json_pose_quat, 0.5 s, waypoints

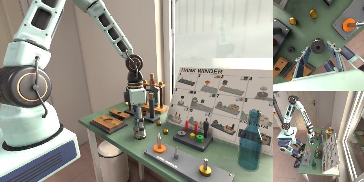R 377 -101 826, 0 0 -100, -64 -77 0, 70. Base. Camera -71 -485 1157, 73 62 -27, 63 -77 -8
{"arm": {"position": [0.377, -0.101, 0.826], "rotation": [0.000, 0.941, -0.339, 0.000], "gripper": 0.070}, "base": [0.000, 0.000, 0.000]}

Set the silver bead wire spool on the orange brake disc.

{"arm": {"position": [0.377, -0.101, 0.824], "rotation": [0.000, 0.941, -0.339, 0.001], "gripper": 0.049}}
